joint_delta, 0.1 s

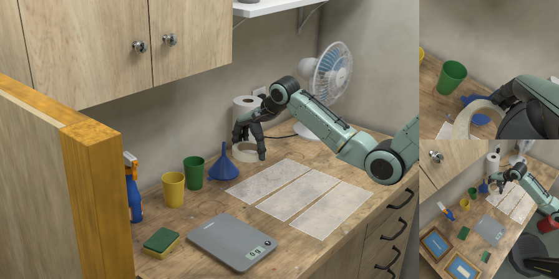R joints -50 24 93 -8 -82 13, 503 482 164, -1 -1 -100, 81 58 -2, 103, tips 20 -4 149, 27 119 150, 5 119 150, -16 114 145. Torso joints 824. Camera -808 620 842, 90 -1 -44, -1 -100 0

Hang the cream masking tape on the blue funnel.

R517561393512560482485t500523502i499485502m500491501
